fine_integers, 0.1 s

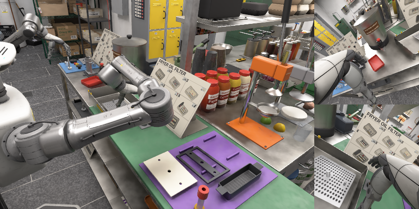R 566 -79 109, 6 9 -99, 98 -18 4, 104, tips 7 -23 126, 25 126 126, 7 127 127, -11 127 123. L 464 490 232, 0 0 -100, -100 0 0, 104, tips 9 10 133, 25 -112 135, 7 -113 135, -11 -113 131. Base. Camera -10 -840 676, 61 60 -51, 72 -69 4
56628,-7908,10936,-23862,-19843,-1580,10370,721,-2338,12627,2533,12577,12630,705,12670,12696,-1091,12680,12308,46398,49041,23224,22188,-22188,17,10370,877,990,13309,2490,-11247,13484,652,-11256,13531,-1136,-11324,13129,0,0,0

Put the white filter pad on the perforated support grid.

56746,-13406,10951,-23883,-19819,-1481,10370,722,-2398,12583,2527,12655,12604,700,12589,12741,-1085,12756,12292,46378,49004,23260,22198,-22191,-1,10370,877,990,13309,2490,-11247,13484,652,-11256,13531,-1136,-11324,13129,-1,0,2
